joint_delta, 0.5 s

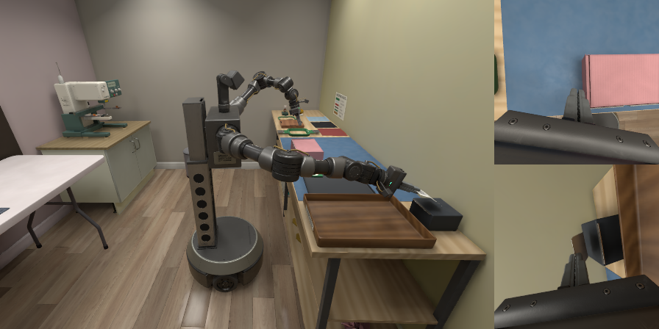R joints 95 61 -103 73 -13 -24 11, 779 -595 145, 93 -24 -29, -29 3 -96, 0. L joints 133 37 -117 107 -66 17 -39, 563 252 184, 32 -12 -94, -34 -94 1, 2. Torso joints 587. Base. Camera 100 -1305 615, 5 90 -42, 100 -6 -2

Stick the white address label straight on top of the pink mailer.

R509507505514486495500500 L500500500501500500500504 B500500500
